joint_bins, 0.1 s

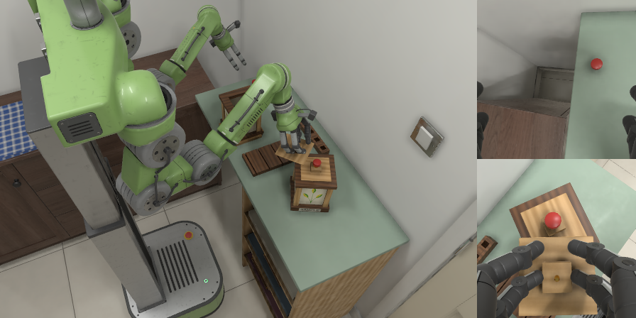R joints -19 -20 84 59 97 145 -91, 514 -156 258, 27 -33 -91, -77 -64 0, 24, tips 18 -20 146, 18 20 146, -18 22 147, -18 -22 147. L joints 29 -12 55 75 33 -107 98, 530 456 181, 42 26 -87, 12 -97 -23, 126, tips 18 83 142, 18 -83 141, -18 -83 141, -18 83 142. Torso joints 826. Base. Camera 45 -779 1188, 23 56 -80, 92 -39 -1

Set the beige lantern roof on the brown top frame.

118 129 126 130 132 125 128 48 128 128 128 128 128 128 128 128 128 128 129 128 128 128 128 128 128 128 128 255 128 128 128 128 128 128 128 128 128 128 128 128 128 128 128 128
